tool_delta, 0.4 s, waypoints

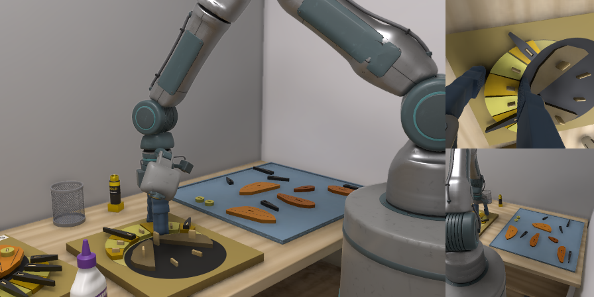R -137 436 1042, 3 100 -9, 31 -10 -94, 62. Base. Camera 472, 0 24 97, 100 0 0

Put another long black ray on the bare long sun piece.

R514499478500499508500 B500500500
